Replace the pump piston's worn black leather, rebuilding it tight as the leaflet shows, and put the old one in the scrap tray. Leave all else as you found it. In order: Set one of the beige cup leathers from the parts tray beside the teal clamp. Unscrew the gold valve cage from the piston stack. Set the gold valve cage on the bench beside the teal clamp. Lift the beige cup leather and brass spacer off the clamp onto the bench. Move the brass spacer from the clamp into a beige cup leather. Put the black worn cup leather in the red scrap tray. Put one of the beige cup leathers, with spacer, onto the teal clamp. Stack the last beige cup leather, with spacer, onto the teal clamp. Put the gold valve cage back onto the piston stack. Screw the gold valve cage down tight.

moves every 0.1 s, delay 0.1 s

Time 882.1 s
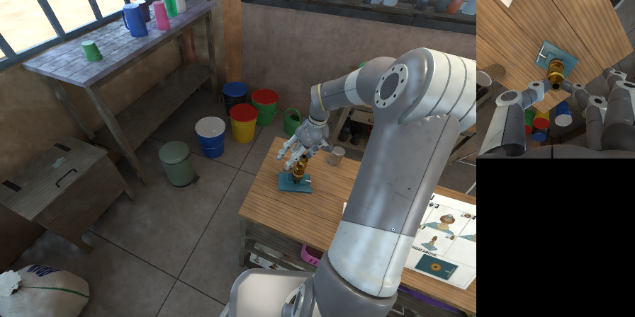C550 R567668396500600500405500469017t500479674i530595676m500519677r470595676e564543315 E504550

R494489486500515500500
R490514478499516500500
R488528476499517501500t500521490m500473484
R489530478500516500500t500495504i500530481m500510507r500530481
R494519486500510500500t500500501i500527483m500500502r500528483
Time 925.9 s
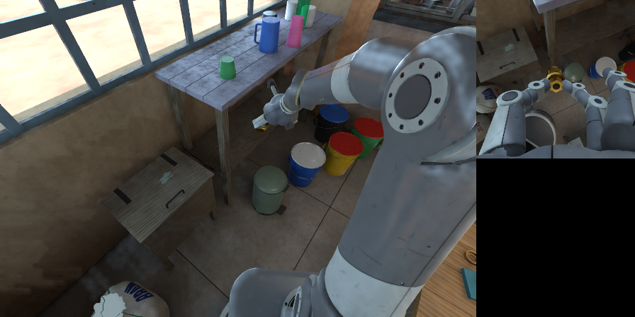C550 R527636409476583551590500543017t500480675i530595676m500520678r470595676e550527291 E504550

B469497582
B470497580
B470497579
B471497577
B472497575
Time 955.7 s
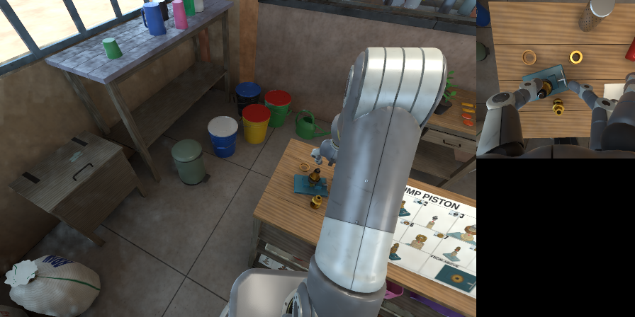C550 R593680394515595526588499453049t500463676i530624657m500535678r470619662e551541316 E504550

R482498494505488498500r500503497
R490501497503492499500
R496500499
hold
hold
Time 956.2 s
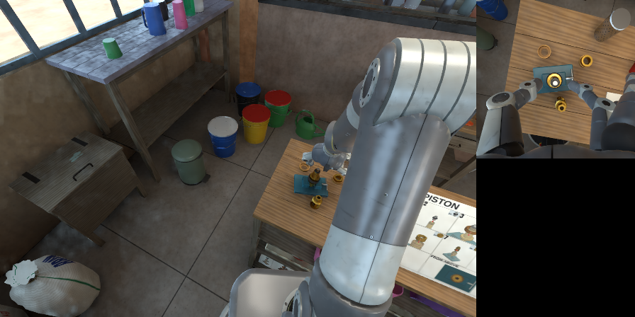C550 R584677392513593536595499470049t500463676i530624657m500535678r470624657e553536309 E504550

R501510500
R501520500500500501500
R501525501
R501527500
R500528500
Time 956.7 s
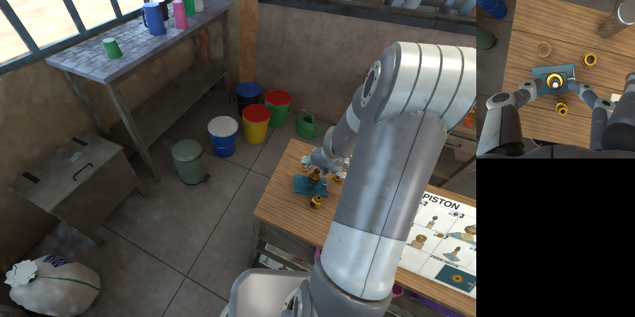C550 R585685392512593535595500470049t500463676i530624657m500535678r470625657e556540313 E504550

R499526500
R500520500
R501513500
R500506499
hold
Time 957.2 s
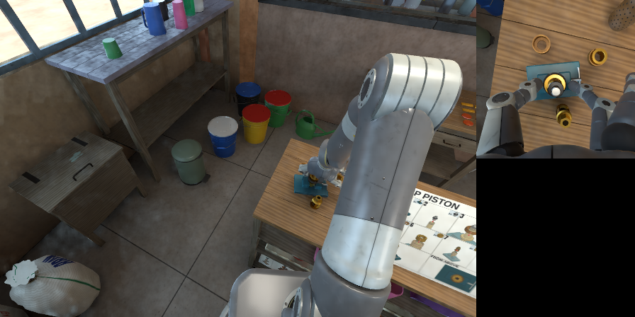C550 R585697392512593535595500470049t500463676i530624657m500535678r470625657e561547321 E504550

hold
R500500500t500504500m500496500
Rt500512500m500488500
Rt500512500m500488500
Rt500502499m500497499
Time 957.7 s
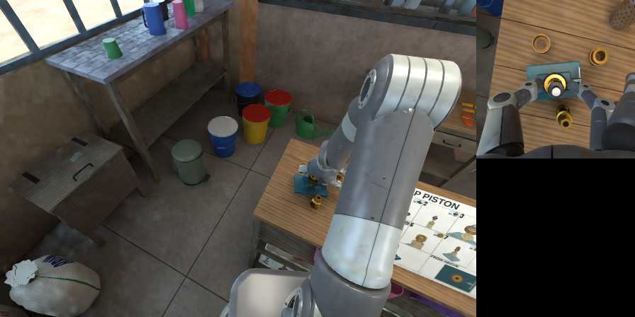C550 R585698392512593535595500470042t500466676i530624657m500531678r470625657e561547321 E504550

Rt500502498i500497503m500495497r500497503
Rt500506498i500496504m500490497r500495504
Rt500508498i500495504r500495504
hold
Rr500498502
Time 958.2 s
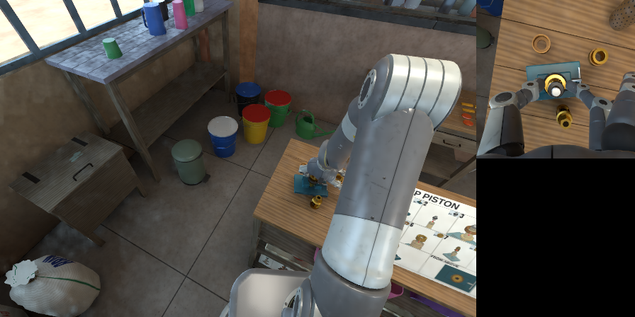C550 R585697392512593535595500470038t500468676i530621661m500529678r470620661e561547321 E504550

R500499500i500499501
R500490500i500499501
R500480500
R500471500t500508498i500498502m500490497
R500468500t500509498i500497503m500489497
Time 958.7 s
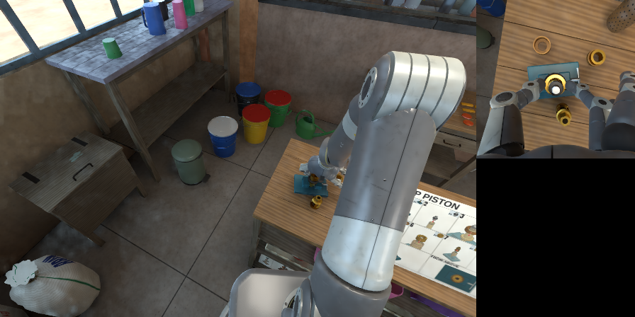C550 R585693392512593535595500470036t500469676i530618662m500528678r470618663e559544318 E504550

R500467500t500509498i500496503m500487497r500498501
R500468500500499500500t500510498i500499500m500486496
R501469501500492500500t500510497i500501499m500484495r500497502
R502473503500485500500t500511497i500498501m500483495r500496503e520490477
R504489510500482500500m500482494
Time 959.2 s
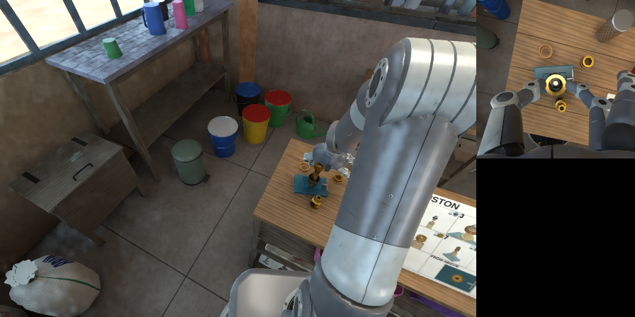C550 R585676392510593536597500475035t500470676i530615665m500528678r470616664e556536307 E504550

R504508517500482500500t500512497i500496503m500481494
R502521520499481501500t500513496m500479493r500498501
R503524518500481501500
R504524516501482500500t500514495i500498501m500477492r500498501
R503524516501482500500
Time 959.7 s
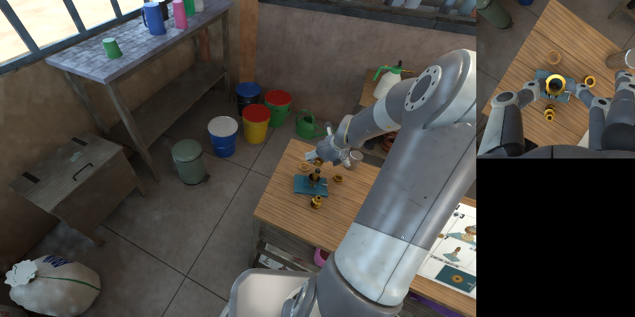C550 R586680400497593537599499510035t500470676i530612667m500528678r470611667e573542309 E504550

R502525517500482500500t500516495i500498501m500475491r500498501
R503525517500482500500i500498501m500474490
R503525516501482500500t500517495m500472490r500498501
R503525515501483500500
R503525512501484500500t500518494i500498501m500470489r500498501
